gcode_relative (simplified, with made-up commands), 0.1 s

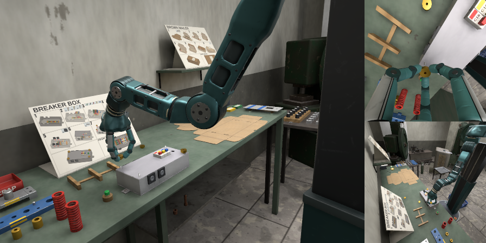R 515 212 112, 0 0 -100, -97 -23 0, 20, tips 0 -18 152, 16 9 152, -16 9 152. Base. Camera -240 487 433, 78 -57 -27, -60 -80 -6

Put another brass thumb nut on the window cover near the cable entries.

G91 G1 X0.0 Y0.3 Z-3.2 A0.0 B0.0 C0.0 S4.8
